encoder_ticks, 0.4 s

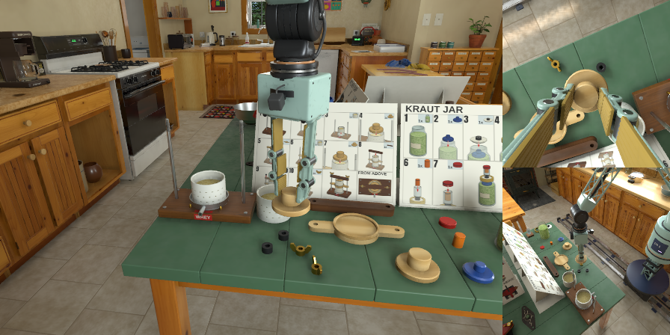R joints 19 43 101 -1 36 12, 771 -262 162, 0 -1 -100, 50 86 -1, 43. Torso joints 144. Base. Camera 132 -280 491, 90 15 -40, 16 -99 -2
2266,2536,3202,2035,2454,2183,43,144,0,0,2048

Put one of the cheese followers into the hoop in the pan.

2188,2537,3170,2049,2485,2256,33,144,0,0,2048
